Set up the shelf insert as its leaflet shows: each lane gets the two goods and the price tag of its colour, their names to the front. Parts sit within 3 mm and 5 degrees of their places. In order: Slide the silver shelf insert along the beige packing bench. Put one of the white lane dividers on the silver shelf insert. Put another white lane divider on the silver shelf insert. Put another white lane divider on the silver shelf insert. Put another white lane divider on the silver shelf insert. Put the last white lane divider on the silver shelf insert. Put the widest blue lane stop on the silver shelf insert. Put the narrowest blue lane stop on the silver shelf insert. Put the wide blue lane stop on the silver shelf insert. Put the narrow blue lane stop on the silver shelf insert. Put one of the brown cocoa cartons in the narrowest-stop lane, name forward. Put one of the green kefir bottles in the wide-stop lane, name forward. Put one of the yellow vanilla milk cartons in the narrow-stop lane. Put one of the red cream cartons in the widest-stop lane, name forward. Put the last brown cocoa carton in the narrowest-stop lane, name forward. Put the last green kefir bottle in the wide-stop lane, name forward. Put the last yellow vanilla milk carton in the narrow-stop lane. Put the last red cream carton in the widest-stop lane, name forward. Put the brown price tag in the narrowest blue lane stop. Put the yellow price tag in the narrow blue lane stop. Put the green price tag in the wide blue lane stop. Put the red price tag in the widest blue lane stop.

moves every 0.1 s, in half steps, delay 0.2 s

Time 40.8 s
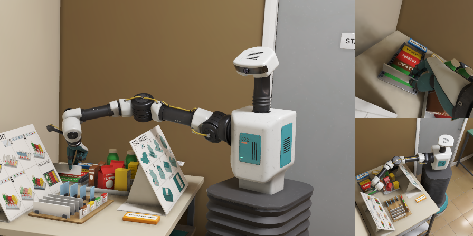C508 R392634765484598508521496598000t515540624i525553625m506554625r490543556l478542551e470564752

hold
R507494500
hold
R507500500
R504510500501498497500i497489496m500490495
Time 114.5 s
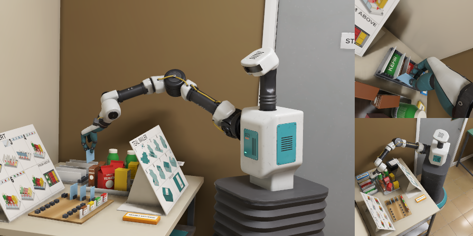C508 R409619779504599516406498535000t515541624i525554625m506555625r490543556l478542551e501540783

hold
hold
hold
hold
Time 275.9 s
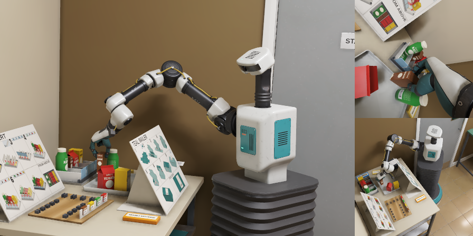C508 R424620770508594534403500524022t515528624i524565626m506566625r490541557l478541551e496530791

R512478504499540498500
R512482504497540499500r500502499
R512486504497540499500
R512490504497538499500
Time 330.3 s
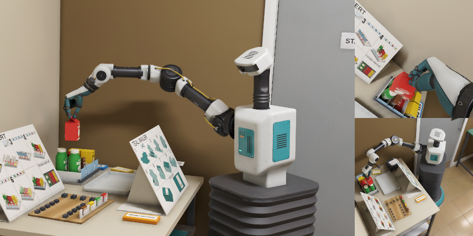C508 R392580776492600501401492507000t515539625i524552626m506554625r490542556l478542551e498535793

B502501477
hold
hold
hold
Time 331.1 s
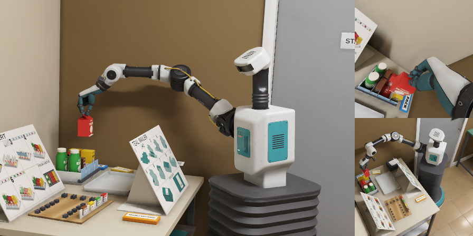C508 R400580798492600502402492519000t515539625i524552626m506554625r490542556l478542551e507535802

R508564490
R506564494498498501500
R505558497
R506546498500498500500i496489495
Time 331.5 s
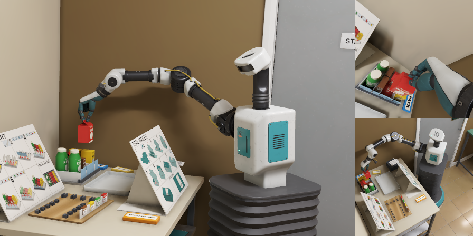C508 R401591797491600502402491520000t515539625i524552626m506554625r490542556l478542551e508539805

R505522497
hold
hold
hold
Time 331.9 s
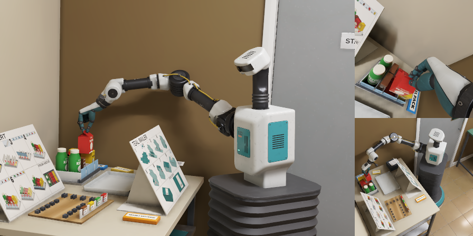C508 R401600797491600502402491518000t514539625i523552626m506554625r490542556l478542551e507541806

hold
hold
R504494500
hold
R504494500
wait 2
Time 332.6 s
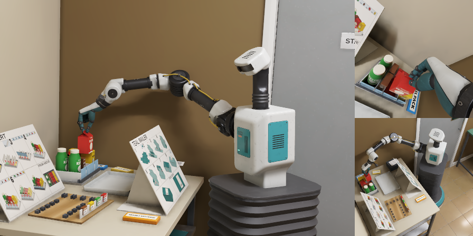C508 R401599797491600502402491518000t514539625i523552626m506554625r490542556l478542551e507541806

R501516497503502501500
R496538498504506502500
R493546497506508501500
R494540499506506501500
R499538498
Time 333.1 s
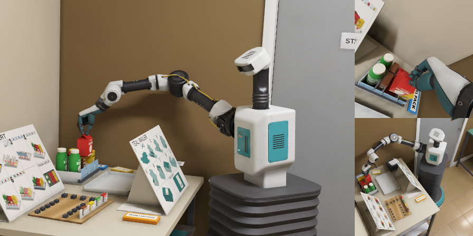C508 R400604797491600503403490520000t514539625i523552626m506554625r490542556l478542551e505542805

R503540498501502502500
R506546498
R506550498
R506542498
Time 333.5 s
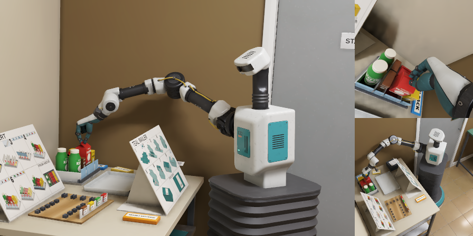C508 R398614797490599506403489523000t514539625i523552626m506554625r490542556l478542551e502544802

R503528498
R503512498
R504502500
R506498498
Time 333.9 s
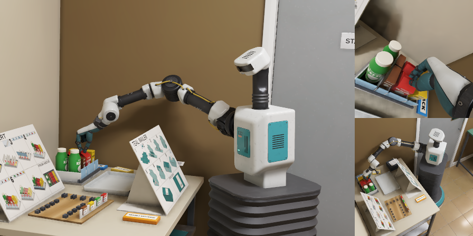C508 R398624797490599506403489523000t514539625i523552626m506554625r490542556l478542551e499547801

R506500498
R505500497
hold
R503502498
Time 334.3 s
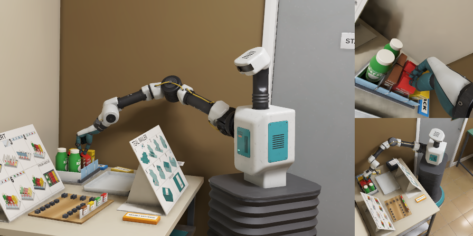C508 R398625797490599506403489523000t514539625i523552626m506554625r490542556l478542551e499548801

hold
hold
Rt503518493i499491496m500492496
Rt502515495i500493497m500493497r499501499
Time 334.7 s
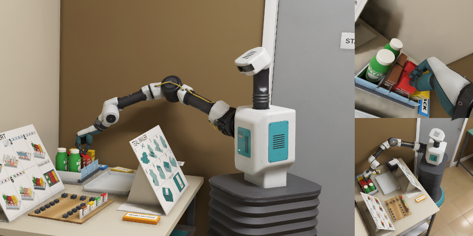C508 R398625797490599506403489523000t514539625i522552626m505554625r490542556l478542551e499548800

Rt502512496i500494498m500494497
Rt501510497i499495499m500495498
Rt501509497m500496498r500500501
Rt501508497i498496498l501499501
R503498498t501508498r500499502l501499502
R504496500t502508498i499497499m500497499r500499502
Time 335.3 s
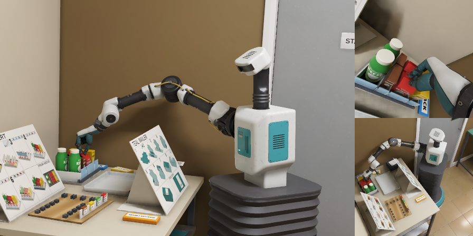C508 R398625797490599506403489523000t514538625i524552626m506554625r490543556l478542551e499548801

Rt502507498r500499502l500499502
Rr500499502
R505496497t501507498l501499502
Rr500500501
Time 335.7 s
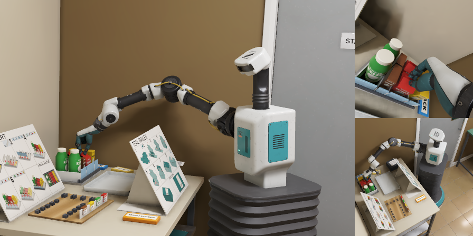C508 R398625797490599506403489523000t514538625i524552626m506554626r490542559l478540553e499548801

Rt501505499i500498499m500498499l500500501
Rt500502500i500499500m500499500l500500499
Rt500499500i500501500m500501500r500500499
Rt500497500i500503500m500503500l500500499
Rt500495499i500507500m500505499
Rt501493499i499508498m500507499r500500502l500500502
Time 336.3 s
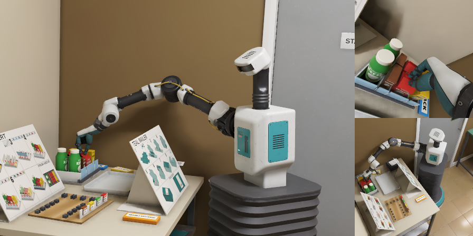C508 R398625797490599506403489523002t514537625i524553627m507555626r490541560l478540554e499548801

Rt501496499i500508497m500505500r500498503l500500503
R504496500t501499500i501510499r500498504
R504492500i501504500r500499503l500500503
R504474500t500501500r500500502l501500502
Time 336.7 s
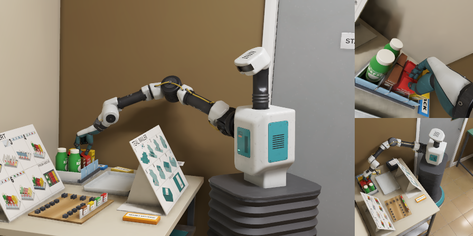C508 R398625797490599506403489523013t515531624i523558625m507561625r490541561l478540555e499548801

R504456500t500501500r500500502
R504464500i500499500r500500502l501500501
hold
Rr500501501
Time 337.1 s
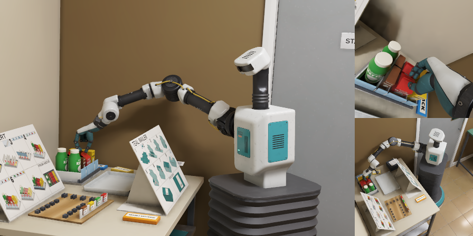C508 R398621797490599506403489523015t515532624i524562625m507562625r490540564l478540558e500546801

R503496498l500499501
hold
Rt500495501i500506502m499496497
Rt499482502i498521503m498486485
